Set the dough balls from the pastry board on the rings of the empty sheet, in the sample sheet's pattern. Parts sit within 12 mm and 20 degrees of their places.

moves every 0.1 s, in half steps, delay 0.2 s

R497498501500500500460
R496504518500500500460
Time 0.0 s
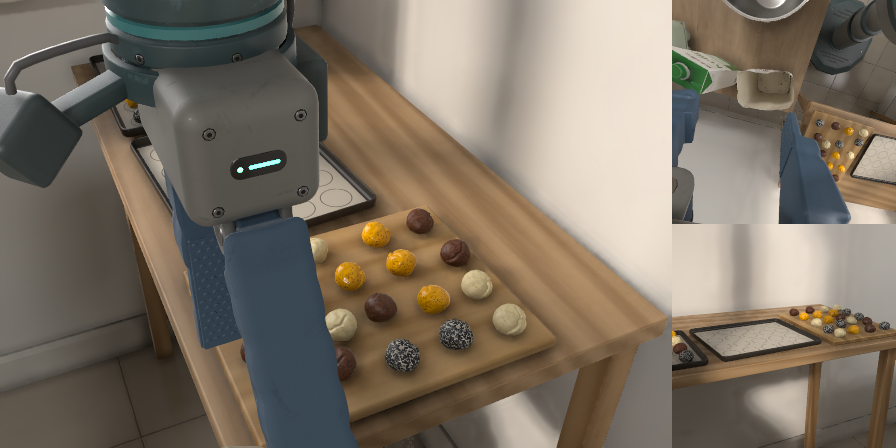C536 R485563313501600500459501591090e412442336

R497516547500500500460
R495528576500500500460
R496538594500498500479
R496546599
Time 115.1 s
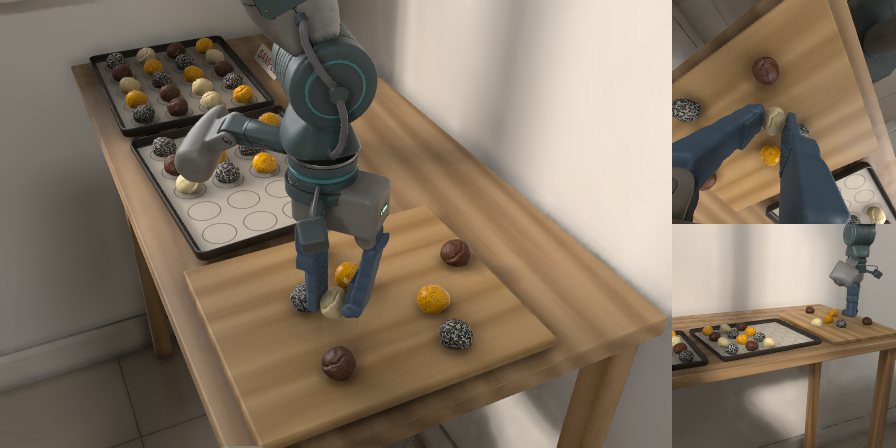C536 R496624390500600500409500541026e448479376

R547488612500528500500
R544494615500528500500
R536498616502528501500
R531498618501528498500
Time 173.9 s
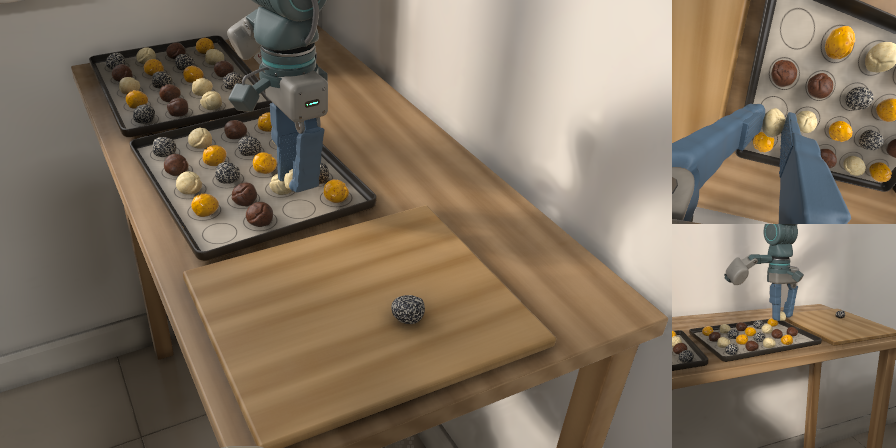C536 R485628449500600500452500588025e437491410

R498516499
R498506499501500498513
R499502497
hold
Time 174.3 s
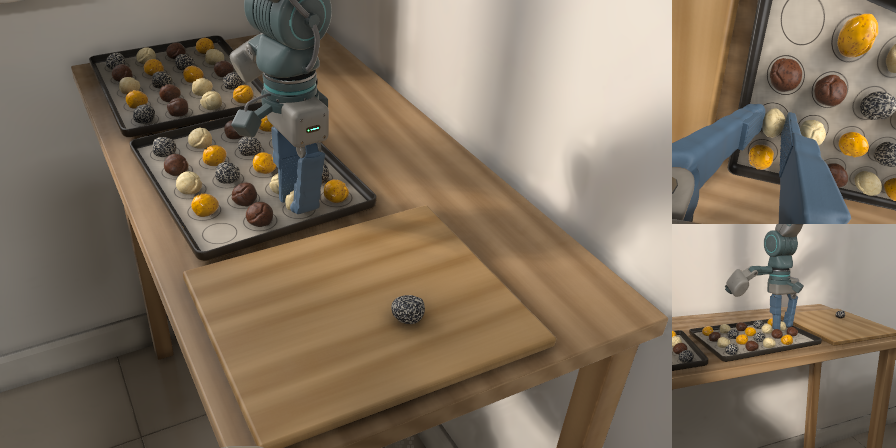C536 R486635449500600500452500588025e438497411

hold
hold
hold
hold
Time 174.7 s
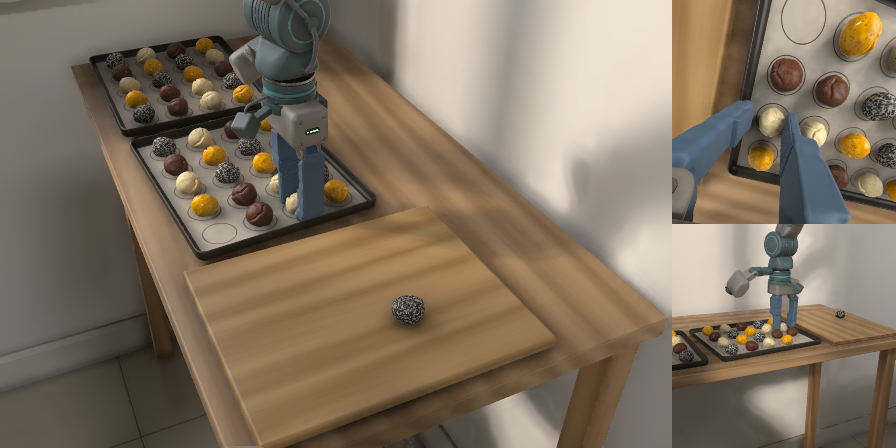C536 R485635449500600500452500588038e439497411

R497470501
R498442499501502503500
R505428489504508506500
R511438470506514511508
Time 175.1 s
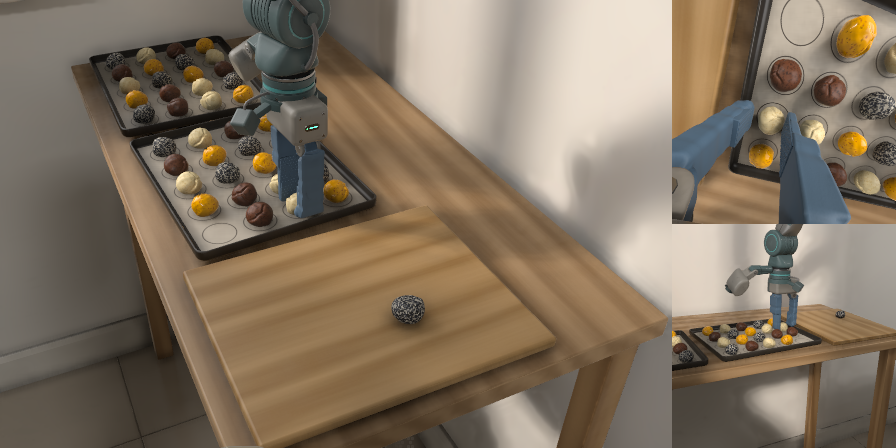C536 R485632449500600500452500588038e438496411

R519448456509522519500
R526454450511528525500
R534462447510532526500
R540468450508532526500
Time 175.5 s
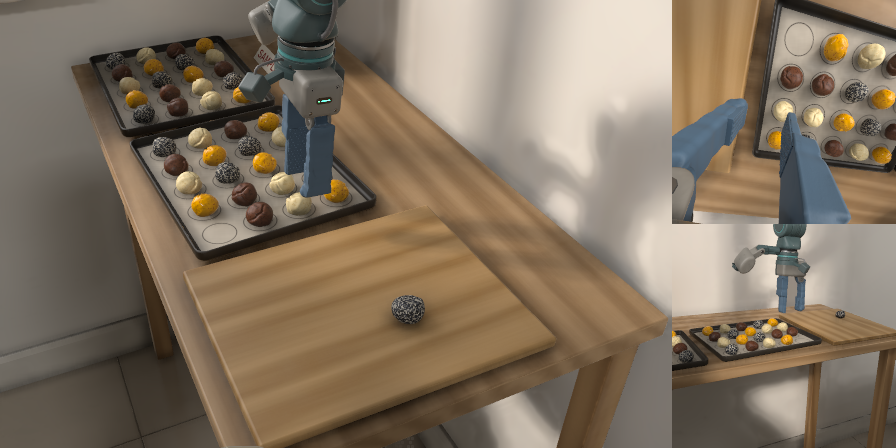C536 R488620444491599505463492593046e439488405

R541474450506530527500
R544478454505530528500
R544482458503530528500
R546484464501532527500
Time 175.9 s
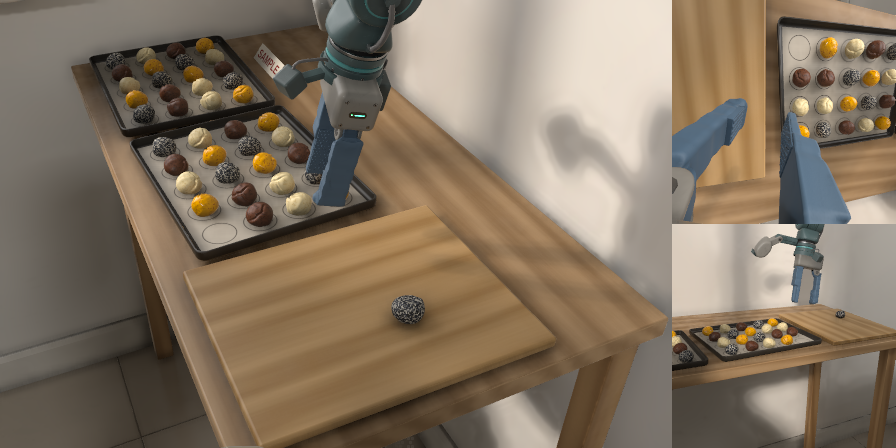C536 R495615433476596516486480597046e447489393

R544488469499532528500
R545490472499532528500
R545492476497530527500
R544492480497530527500
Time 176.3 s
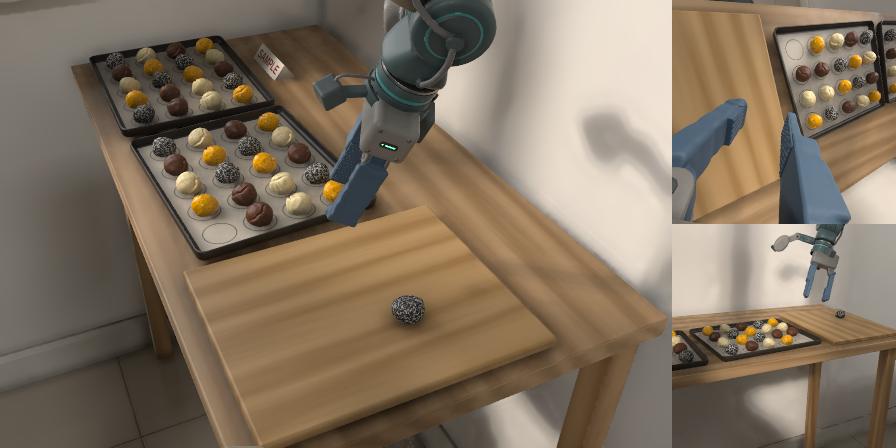C536 R502612423464588530512473595046e454494382

R542496484495530526500
R541498487493532525500
R539498491491532526500
R538498493489530526500
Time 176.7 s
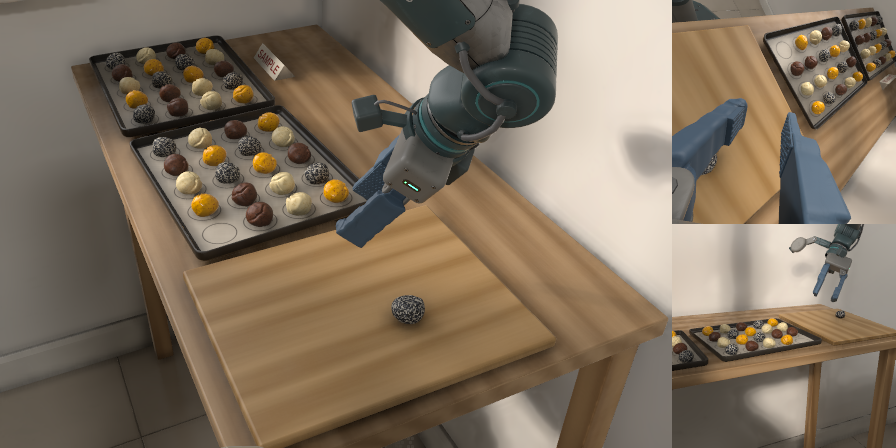C536 R508611414457577547540470586046e461505369

R539500495489530526500
R538500499488532523500
R538502499486532522500
R538502503486532522500
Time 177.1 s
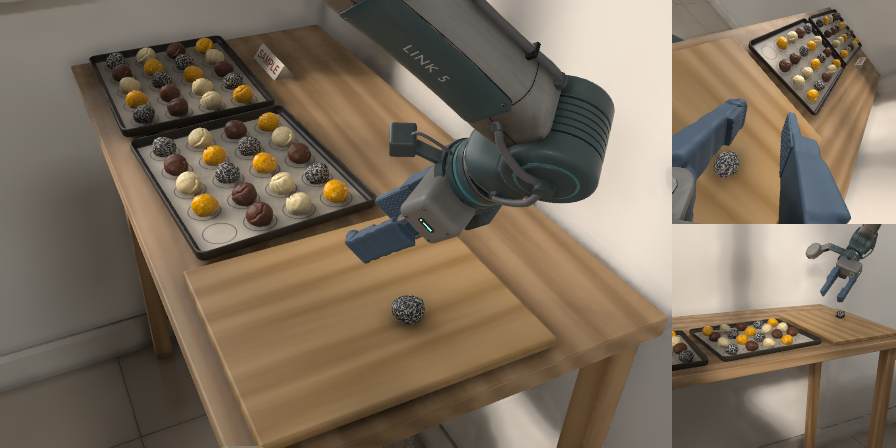C536 R513612408456567560560472575046e463513362

R537508505483530523500
R534510506482530521500
R532512507480532520500
R528512510479532517500
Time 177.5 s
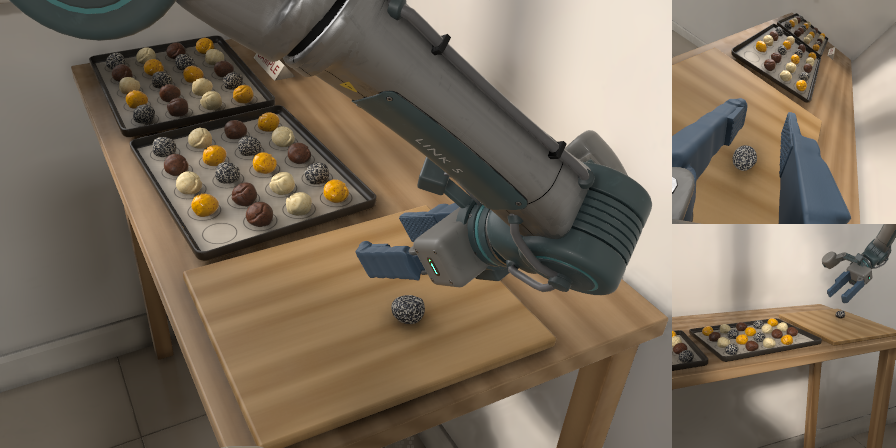C536 R518613401460554574579480558046e465523353

R526516511478532516500
R519518511478530515500
R516518509480526511500
R510516507484522506500
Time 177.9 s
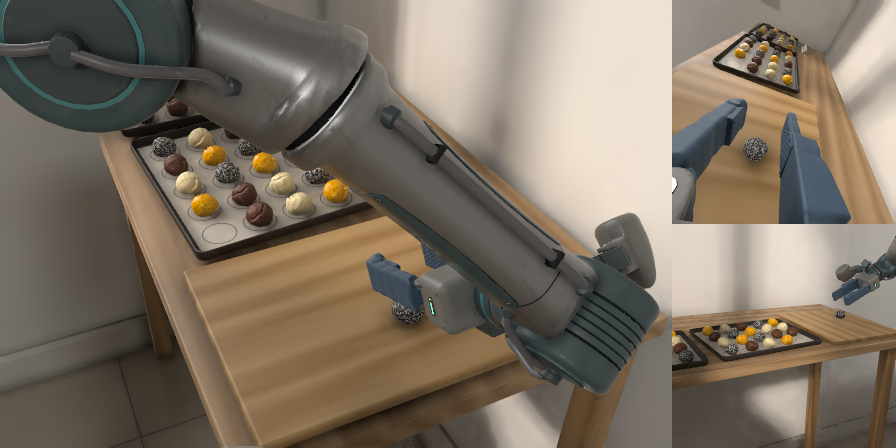C536 R522617396469541586592492537046e465533346

R505512502489514504500
R501506498
R499502497500502500500
hold
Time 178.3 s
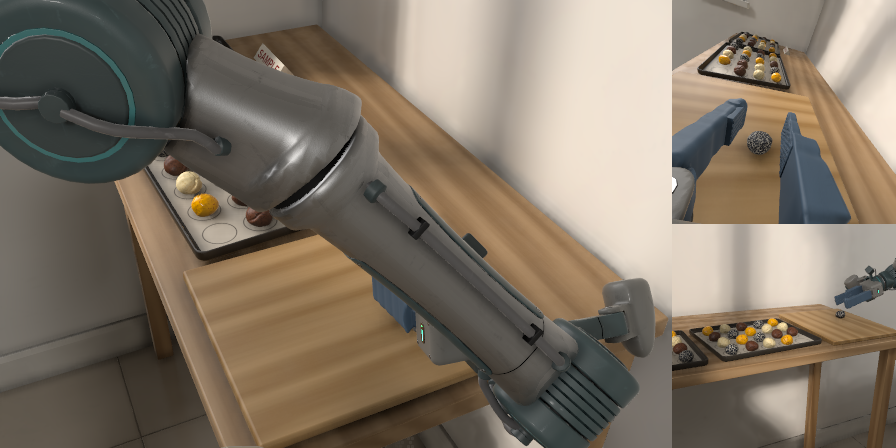C536 R523620394477534591597500525046e465538342

hold
hold
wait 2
R496496494
hold
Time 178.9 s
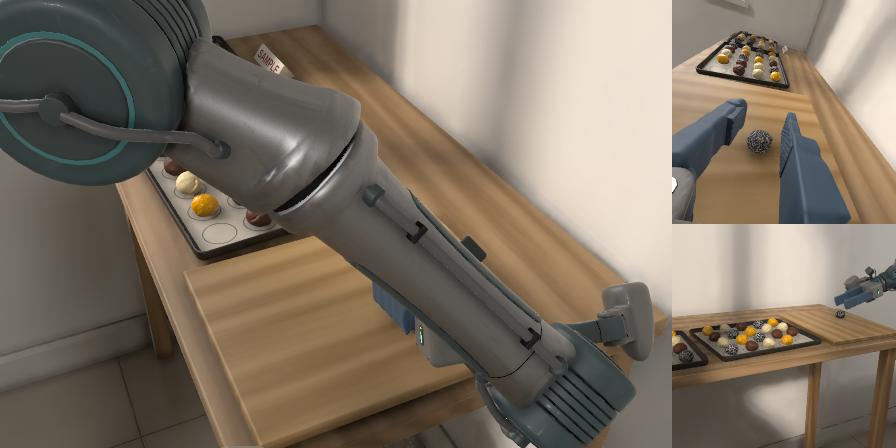C536 R524620394477534591597500524046e465538342

hold
hold
R504516495
R505532493
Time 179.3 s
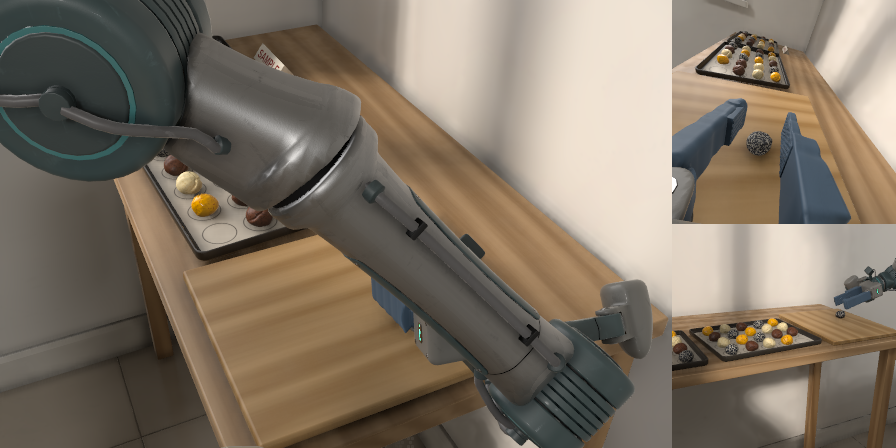C536 R523620395477535591597500524046e465538342

R505538493
R502526496
R500518496
R501512494
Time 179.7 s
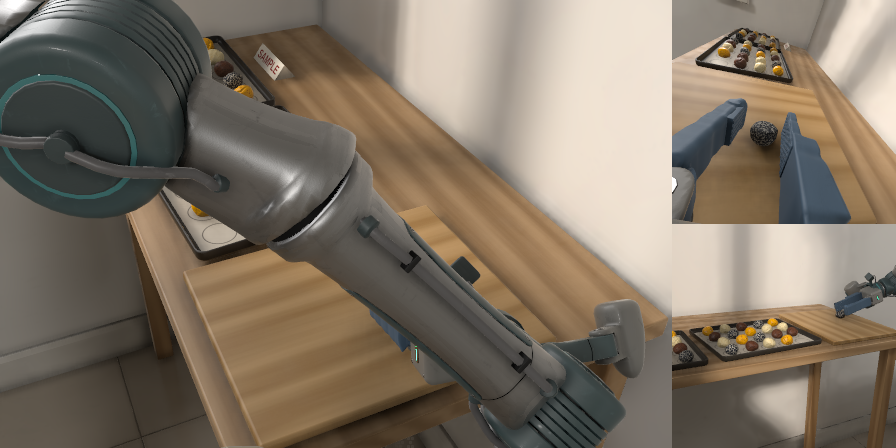C536 R523626394477534591597500524046e464544342

R501504494
R502502495500500500476
hold
R501498494
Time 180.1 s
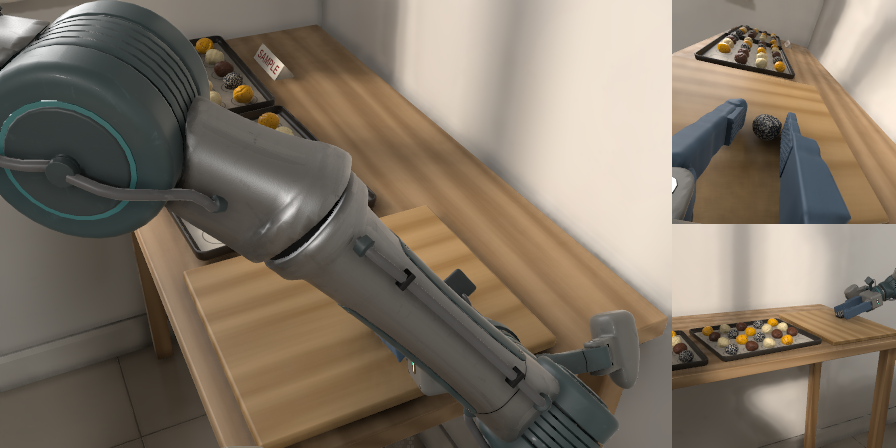C536 R522629394477534591597500524046e463547341

hold
hold
hold
hold
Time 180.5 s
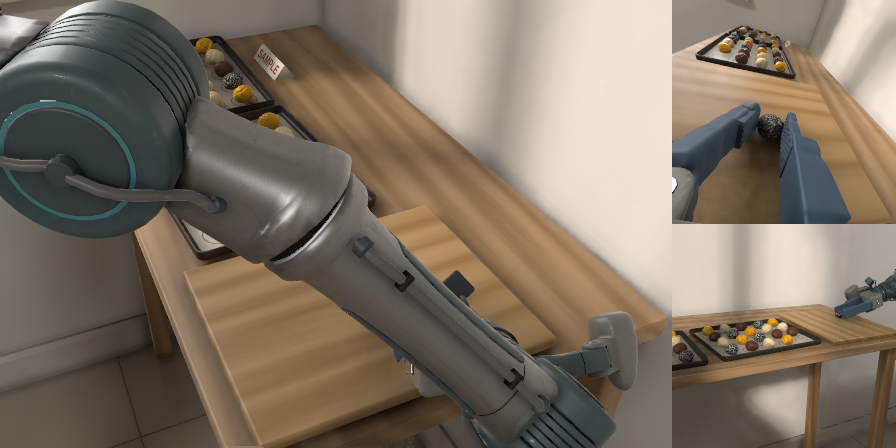C536 R522629394477534591597500524029e463547341

hold
hold
hold
R502474496501504498500
R502450495502506496500
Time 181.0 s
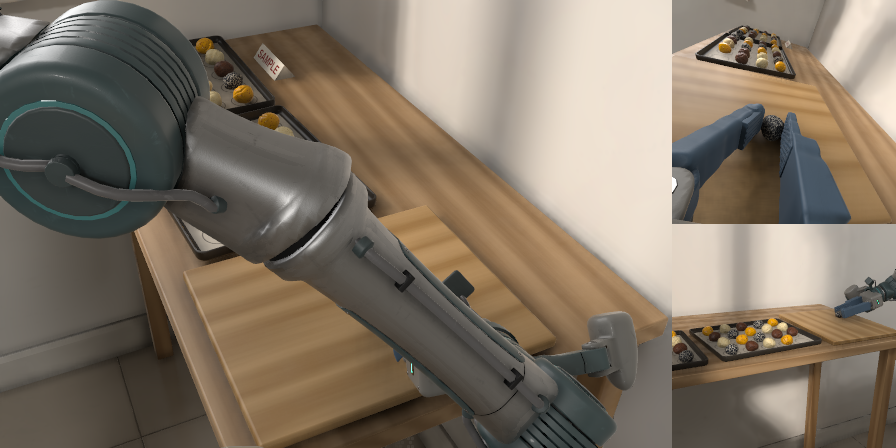C536 R522629394477534591597500524026e463547341

R508426492505510493500
R513428486510510493500
R511448490534496508500
R505478493562476523500
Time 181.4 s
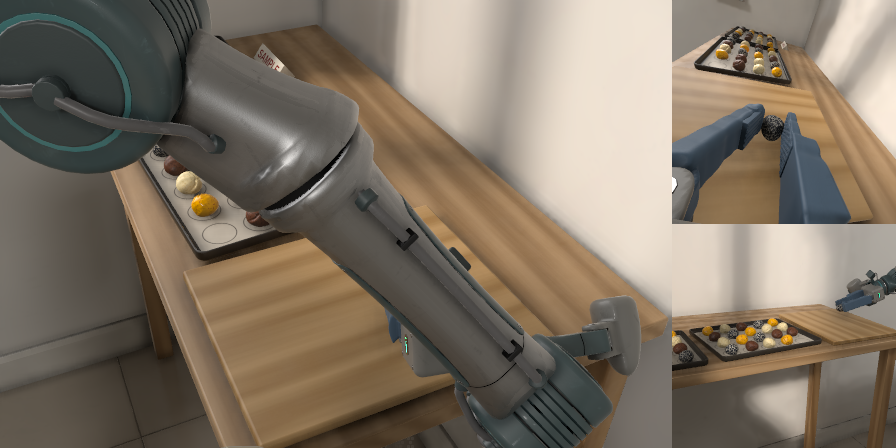C536 R521622393482536591598500520026e465532341

R499498497586462529500
R498498499598458515500
R500496496603456495500
R499494497602456477500
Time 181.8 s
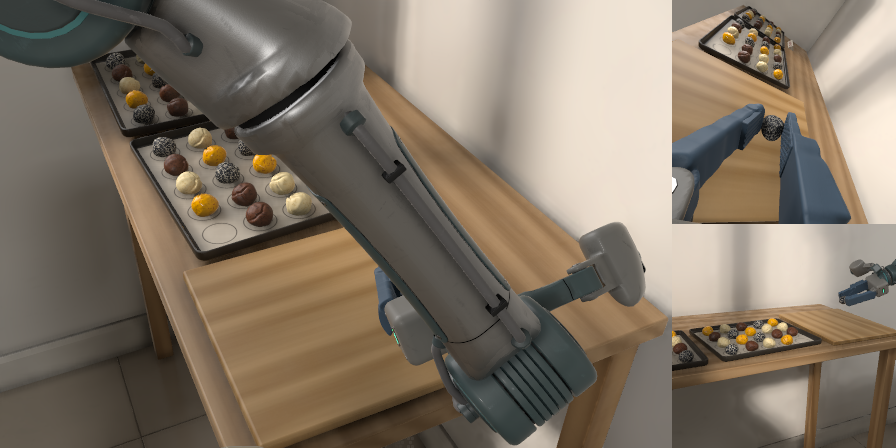C536 R520616392486539591587462530026e464521340

R497496497597456462500
R496498498592456449500
R496498498586456439500
R498496499582454433500
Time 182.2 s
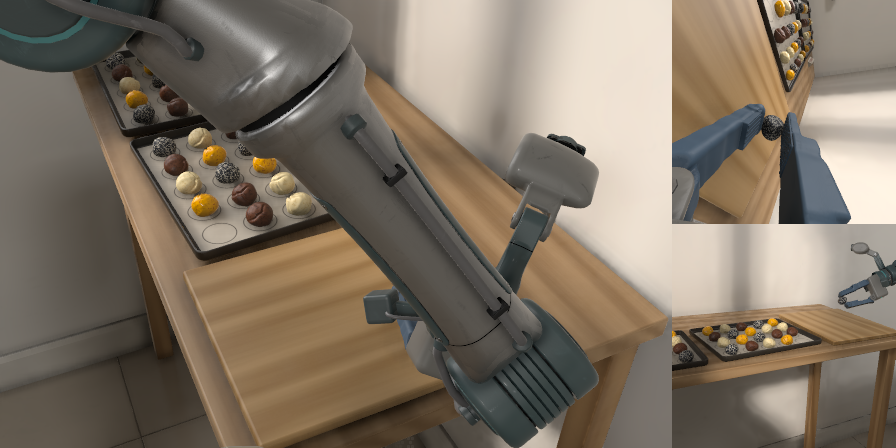C536 R520615392486539591529413541025e464521340

R498496499577454429500
R496498498572454425500
R496498498568456420500
R496496498565456417500
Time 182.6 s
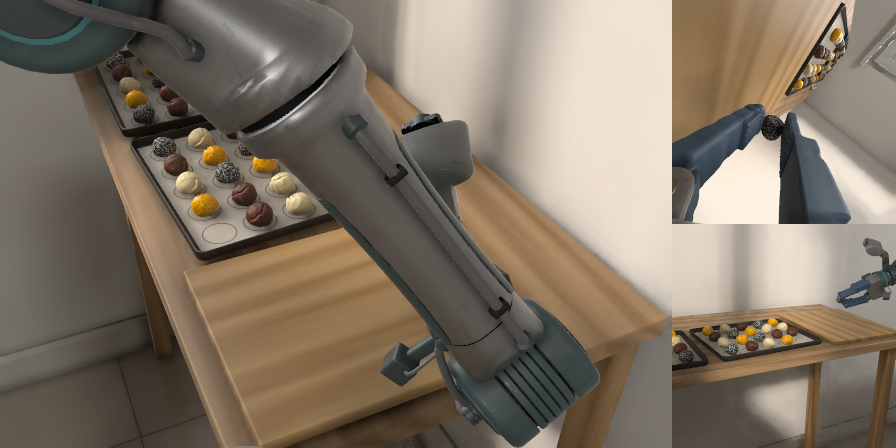C536 R520615392485539591452417527025e464522340

R497496501562456414500
R496500498558458418500
R491518492541466450500
R488536482523474486500
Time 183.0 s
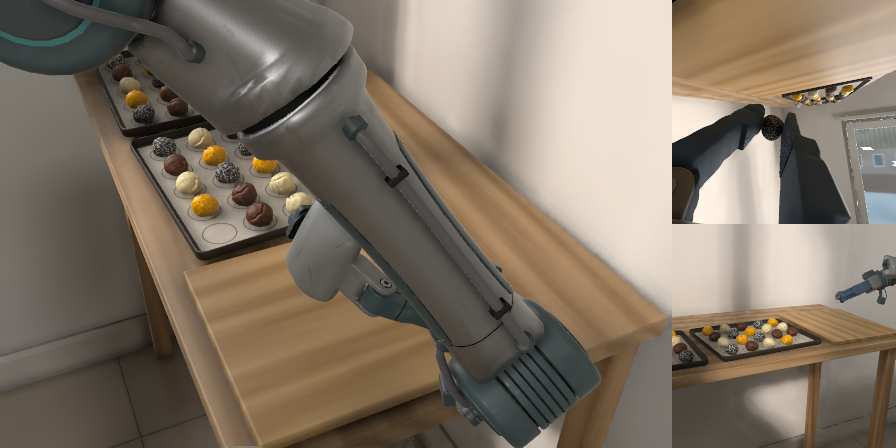C536 R520615392485539591404471497025e464522340

R501544477506482507500
R507536479499490506500
R505522485500496504500
R501510492
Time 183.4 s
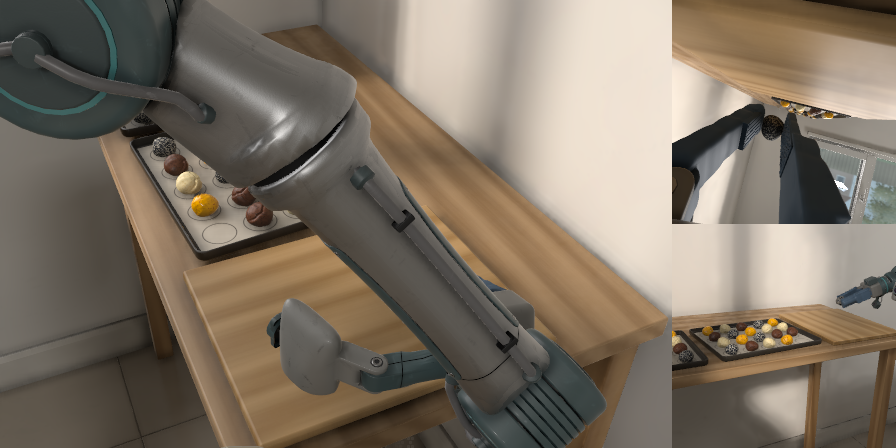C536 R518622391477536591403499476025e465532339

hold
R499498497
hold
hold
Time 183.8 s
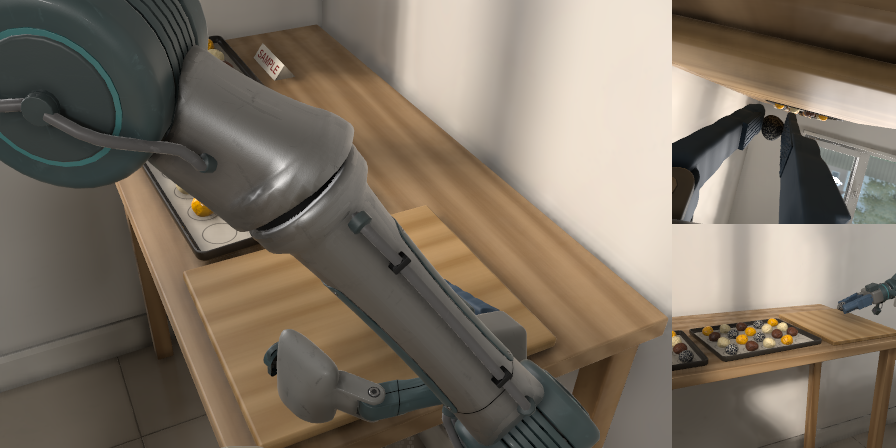C536 R516625390476534591403499474025e464537339

R499508497
R499518497
R499520497
R499512497
R499504497
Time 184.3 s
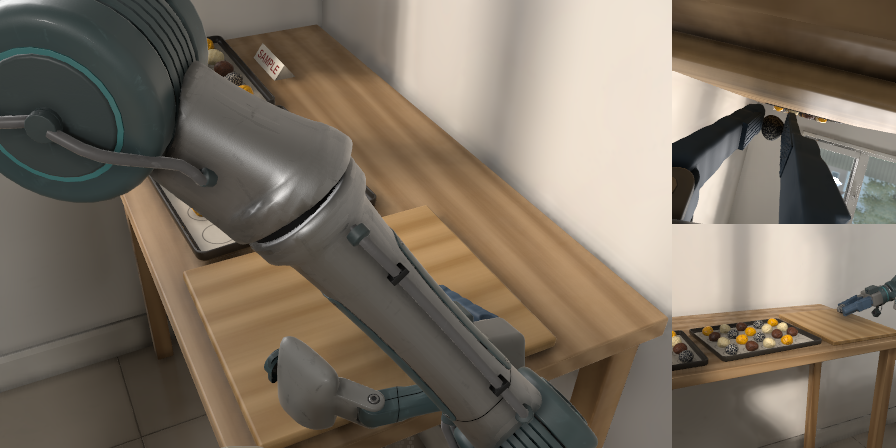C536 R516628390475534591403499474025e464539339

R499502497502500501518
R499498497
hold
hold
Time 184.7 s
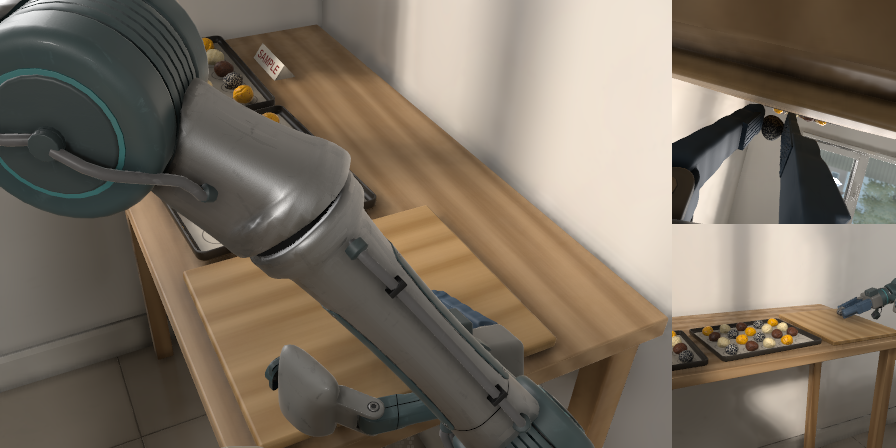C536 R516630390476534591403500474025e464542339

hold
hold
hold
hold
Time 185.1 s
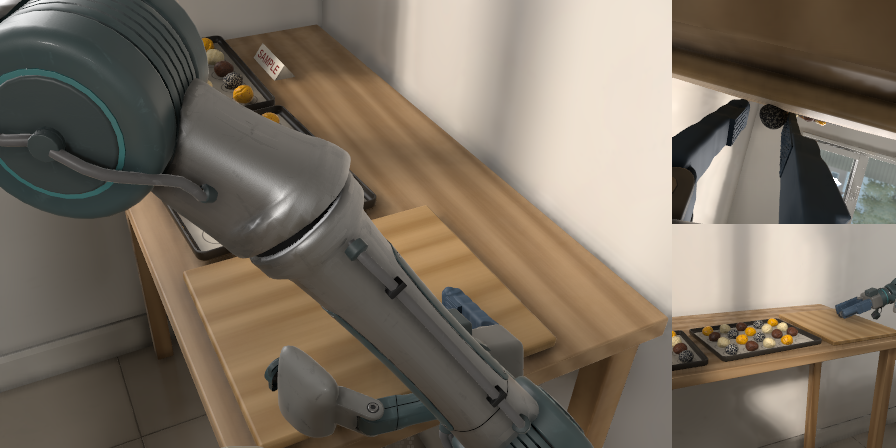C536 R516629390476534591403500474043e464542339

R501482494
R501466494501500498500
R500450496501502494500
R497450497499506487500
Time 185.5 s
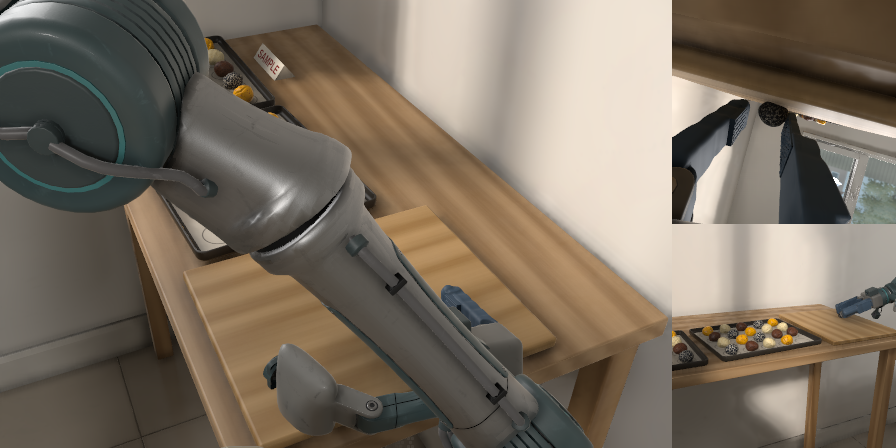C536 R516628390476534591403500474043e464541339

R496458498498510475500
R496470498492514468500
R497480501470516478500
R498488504465518515500
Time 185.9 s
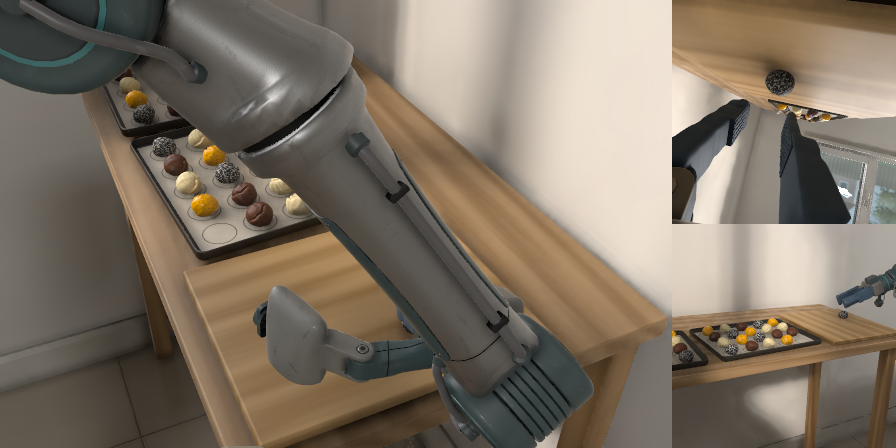C536 R516619390480544588402496480043e465524340

R501494503473518527500
R501496503476516531500
R501500503476516531500
R500500504476516531500
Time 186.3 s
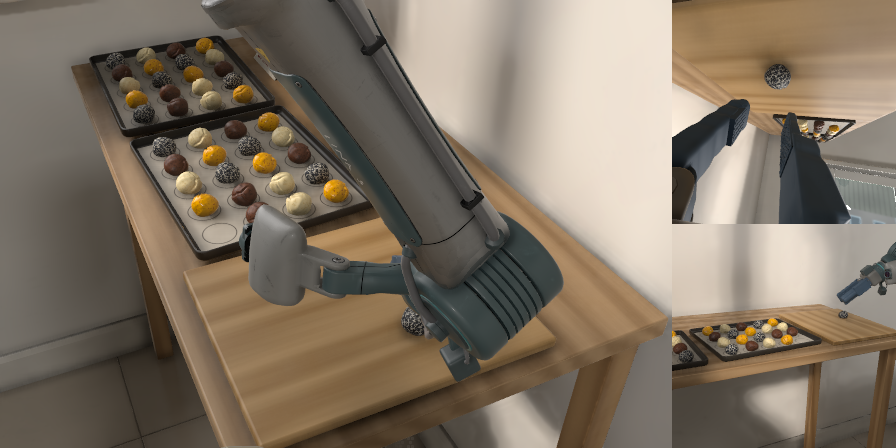C536 R516618391490565576401490495043e462505344

R498502504477518532500
R499502502477518532500
R499506502477518532500
R498506504477516532500
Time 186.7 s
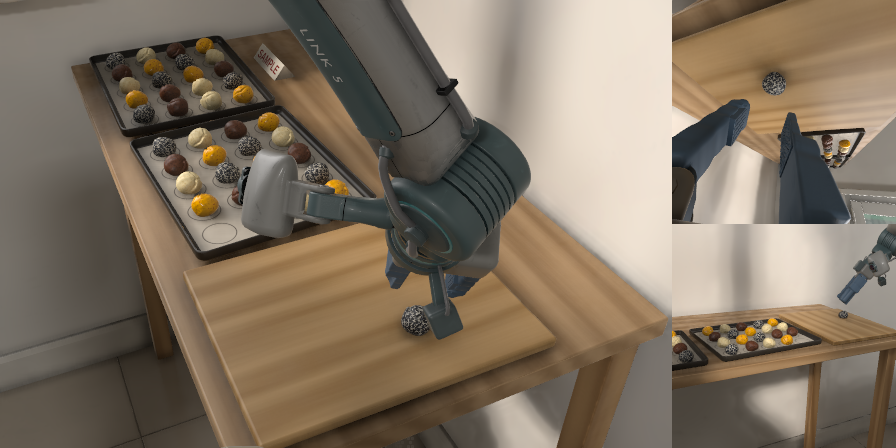C536 R516618391496582557401489510043e458493352

R498506504476516531500
R497506503476518531500
R497508503476518529500
R497506501476518529500
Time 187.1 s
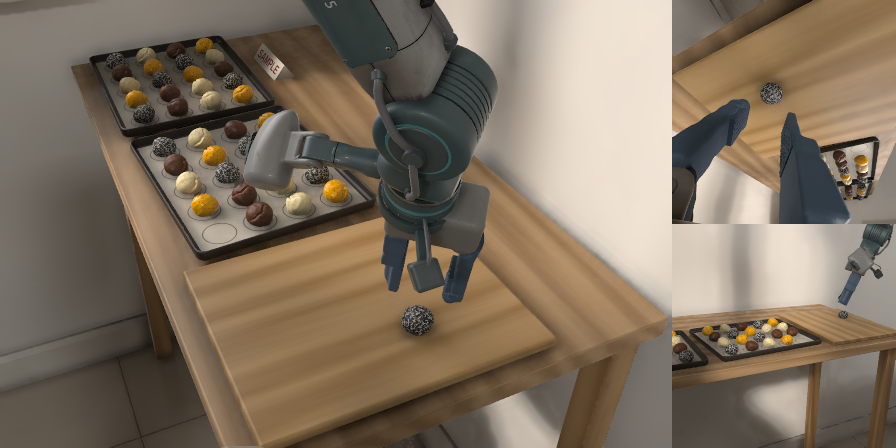C536 R516620391500595530404491527043e455486363

R497506501477516527500
R497506501479514523500
R497504501484510517500
R497502501489506510500
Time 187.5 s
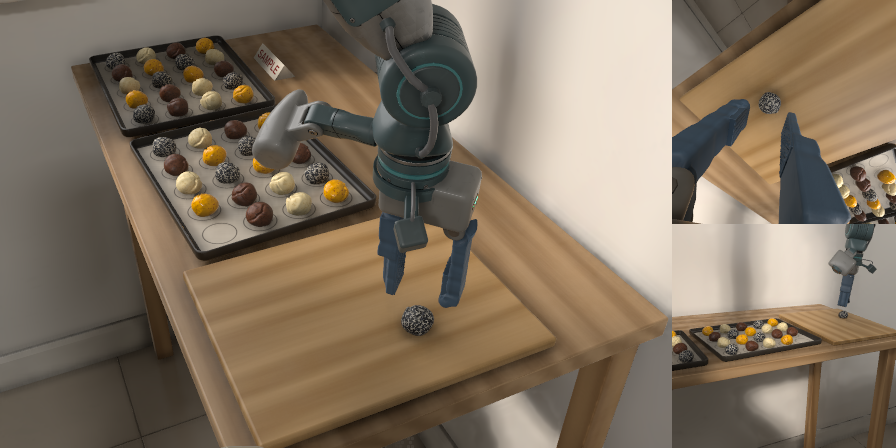C536 R516622391500600510407496538043e454487370

R497500501494504504500
R497500501497502501500
hold
hold
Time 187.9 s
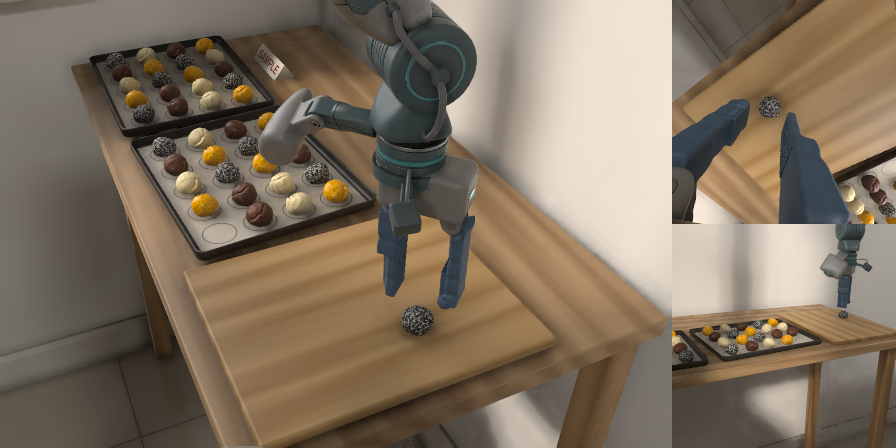C536 R516623391500600500409500542043e453488374

R496506498
R493514495
R493526495
R496530498
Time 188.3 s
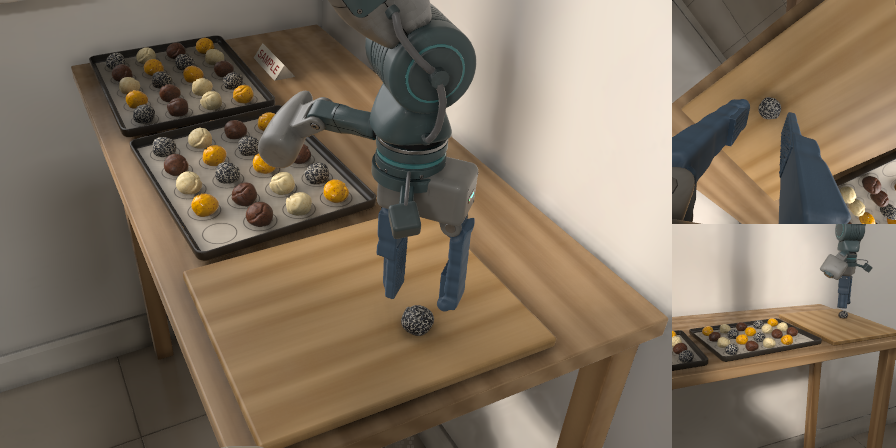C536 R516624390500600500409500542043e454489374

R497532501
R499528502
R501516498
R501508498
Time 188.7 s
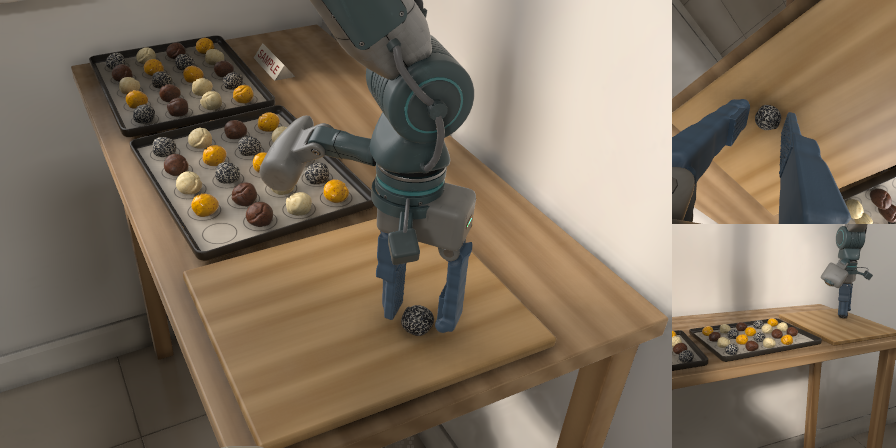C536 R516630390500600500409500542043e456493374

hold
hold
R497498501500500500479
R498498499
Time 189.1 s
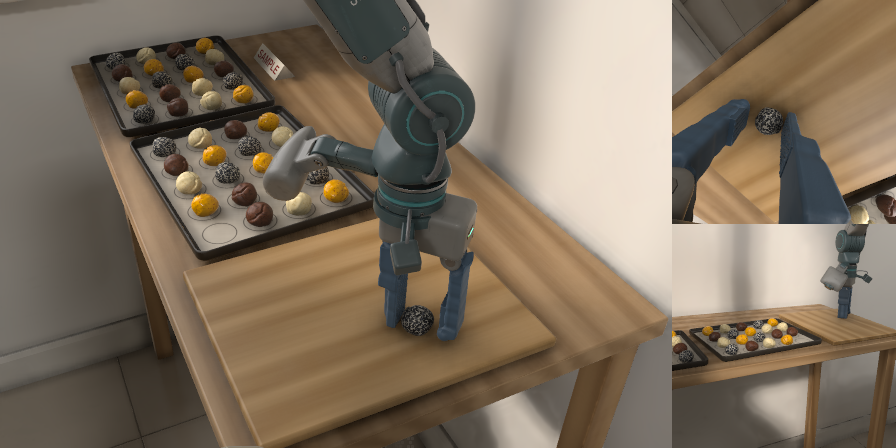C536 R516632389500600500409500542043e457496374

hold
R500496500
hold
hold
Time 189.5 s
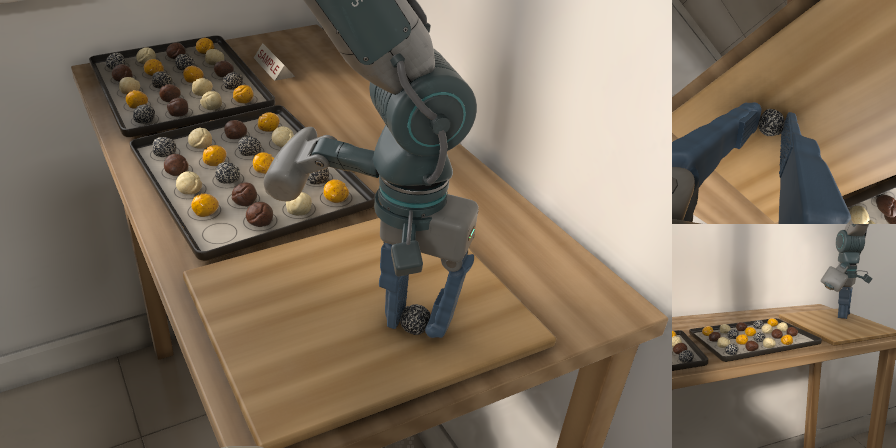C536 R517633389500600500409500542029e457496374

hold
hold
R499470502
R498444505500502500500
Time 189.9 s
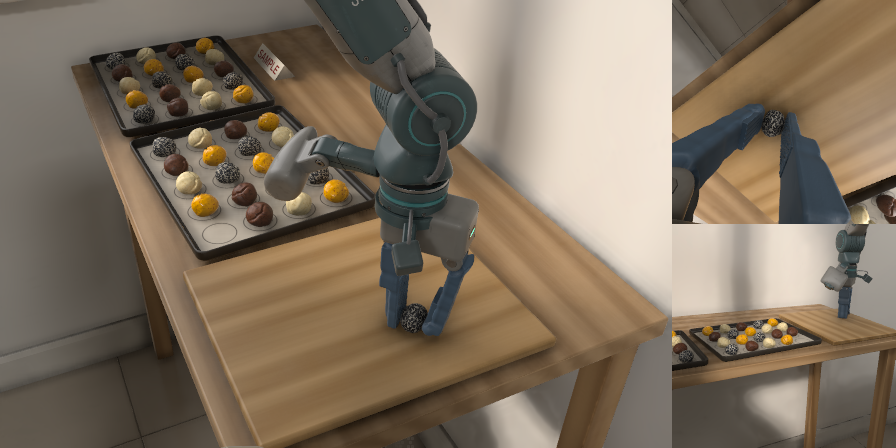C536 R517632389500600500409500542026e457496374

R493428532500510500500
R487438564499520502500
R481456594499526502500
R474474609500526500500
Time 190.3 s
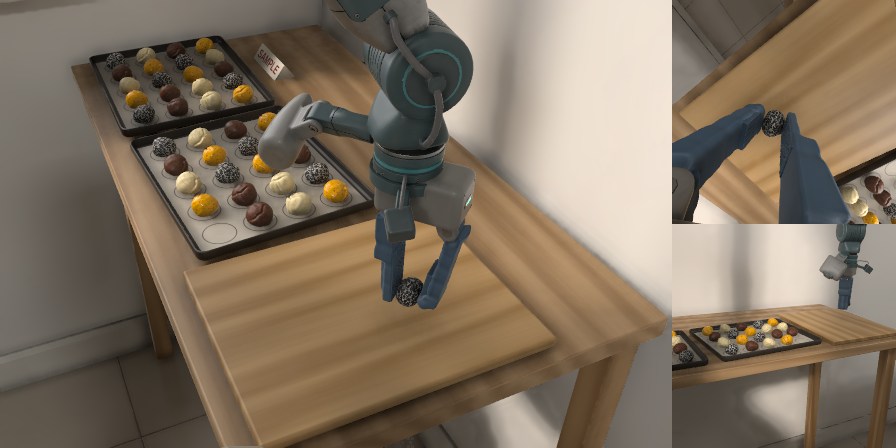C536 R514623391500600501411500546026e454489374

R466488614500526500500
R462492612500526500500
R456496610502526501500
R452496605502526501500
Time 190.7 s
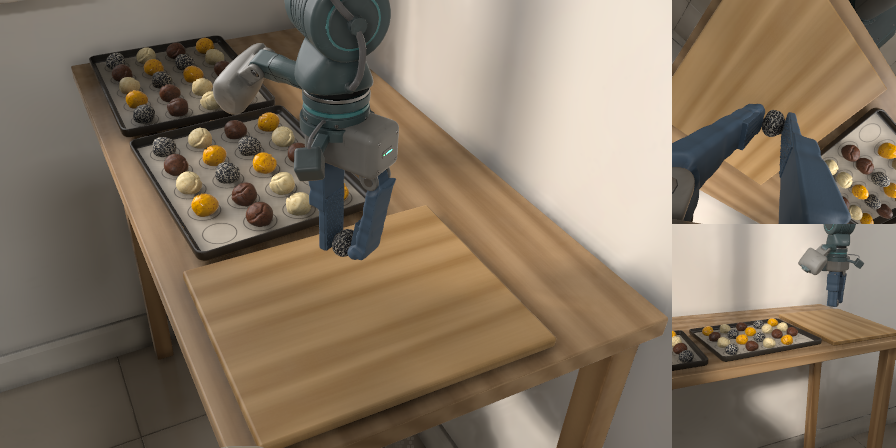C536 R497618406501600500422501562026e445478383

R446498603502528501500
R443500601500528500500
R435508598500526500500
R434514591502524501500
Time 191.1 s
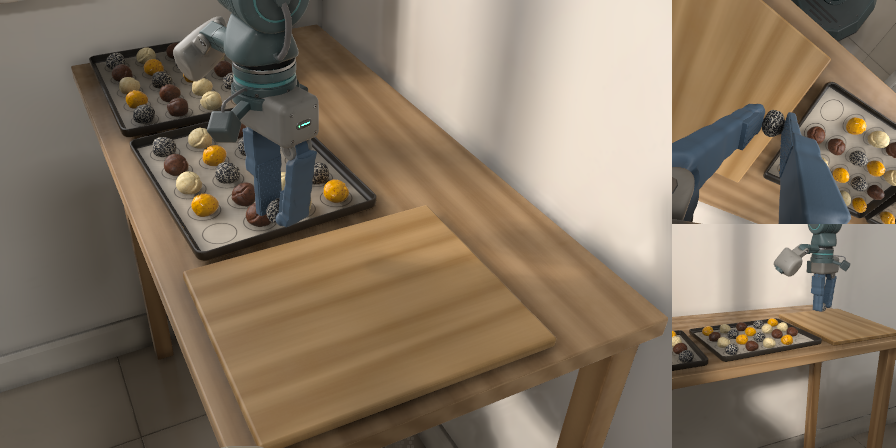C536 R479618421500600500435500576026e437473393

R443526571502522501500
R457534549502520501500
R475530526502512501500
R488518508502506501500
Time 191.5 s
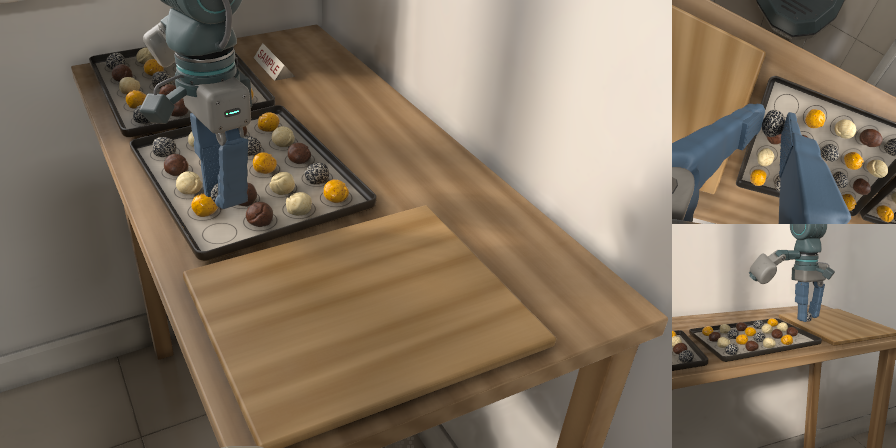C536 R463622434500600499448501586026e429473405

R498506499
hold
hold
hold
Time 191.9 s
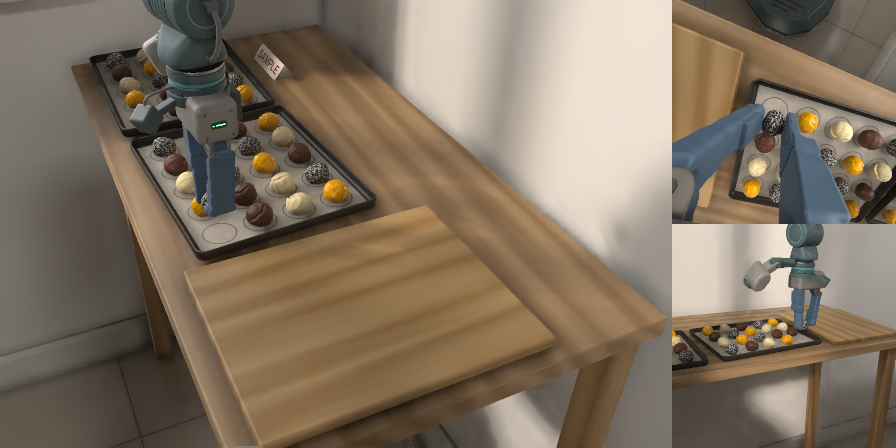C536 R460626436500600500452500588026e429477408

hold
hold
R500496496
hold
R500498496
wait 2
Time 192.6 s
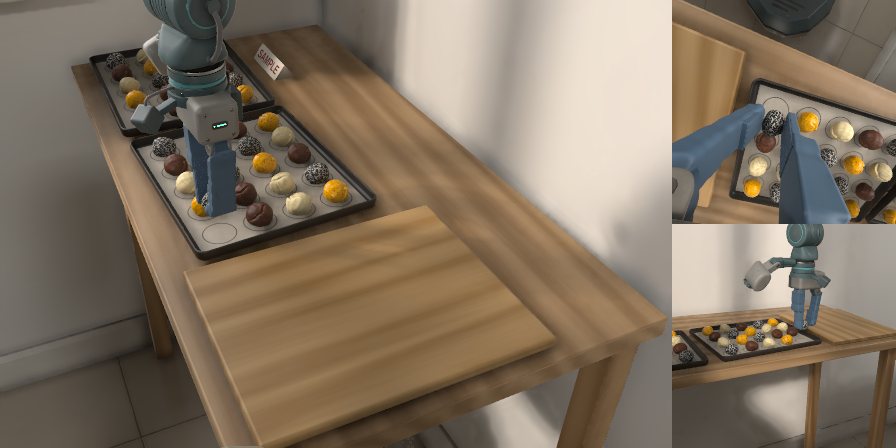C536 R461626436500600500452500588026e429477408

hold
R498518499
R497538501
R496544500
R498530499
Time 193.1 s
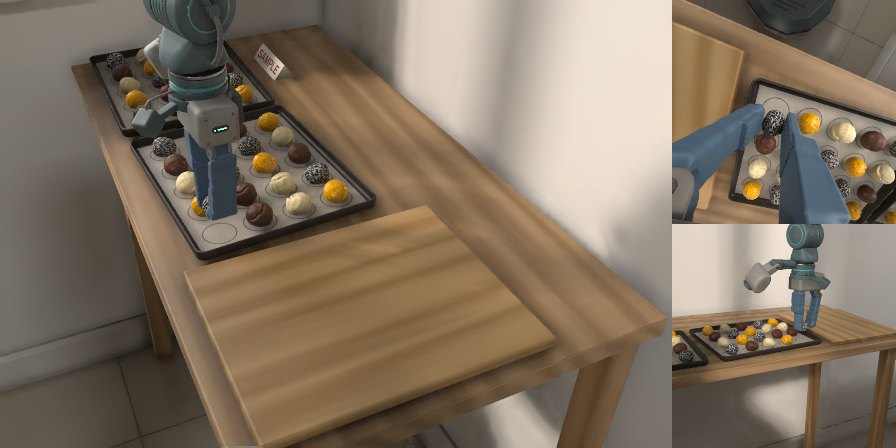C536 R461629436500600500452500588026e429478408

R499516497501500498500
R499508497501500498512
hold
R498498499500500500500
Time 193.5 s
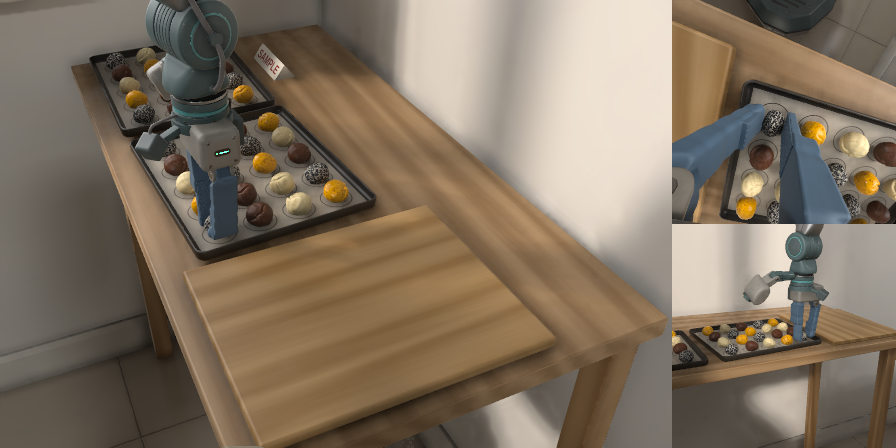C536 R461635436500600500452500588026e432483411

hold
hold
hold
R498470499
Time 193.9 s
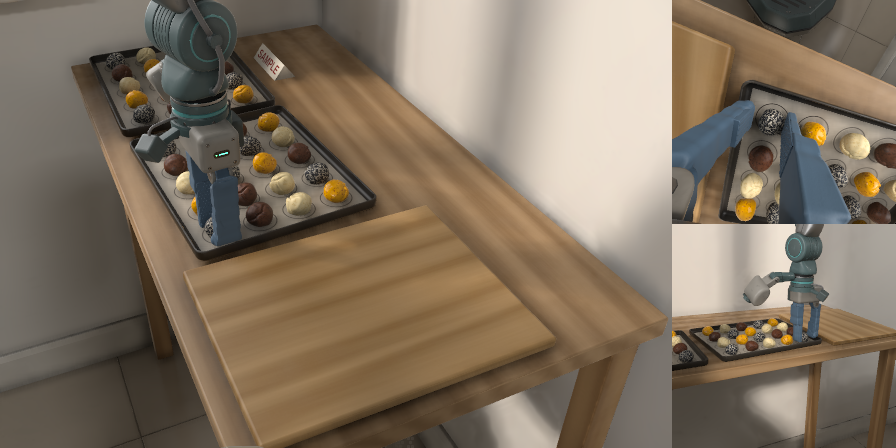C536 R460635436500600500452500588038e432484411

R497440501
R495412498
R487404490500500500540
R477402479500500500540
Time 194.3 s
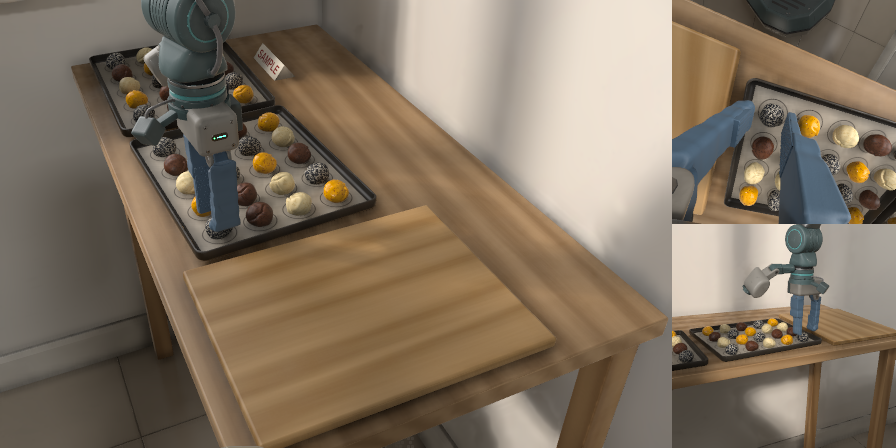C536 R460628437500600500452500588038e430480410

R465410470500500500540
R452426459499500502540
R445444456499500502531
R444464458
